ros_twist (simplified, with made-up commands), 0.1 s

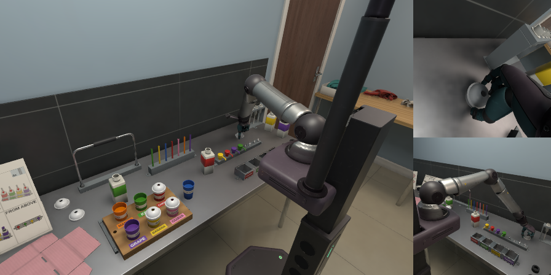R 647 -325 15, 0 0 -100, 58 -82 0, 35, tips 15 13 124, 15 82 125, 6 44 72, -10 40 65, -22 39 58. Base. Camera -256 783 828, 64 -57 -52, -64 -77 5

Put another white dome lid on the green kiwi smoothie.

twist: {linear: {x: 0.000, y: 0.000, z: 0.080}, angular: {x: 0.00, y: 0.00, z: 0.00}}
gripper: {position: 0.019}
thumb: {thumb_x: 0.009, thumb_y: 0.013, thumb_z: 0.001}
index: {index_x: 0.009, index_y: -0.013, index_z: 0.000}
middle: {middle_x: 0.000, middle_y: 0.001, middle_z: -0.015}
ring: {ring_x: 0.000, ring_y: 0.000, ring_z: -0.016}
little: {little_x: 0.004, little_y: 0.004, little_z: -0.011}
cmd_vel: {linear: {x: 0.000, y: 0.000}, angular: {z: 0.00}}
